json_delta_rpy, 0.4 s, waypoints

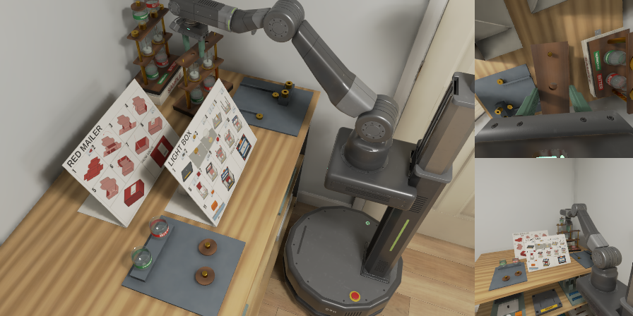R 759 -133 264, 0 0 -100, 98 -22 0, 57. Base. Camera 162 1042 1165, 22 -61 -76, -94 -34 0

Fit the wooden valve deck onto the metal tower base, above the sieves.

{"arm": {"position": {"x": -0.1, "y": 0.2, "z": -0.8}, "rotation": {"roll": 0.5, "pitch": 0.2, "yaw": 0.0}, "grip": 0.66}}
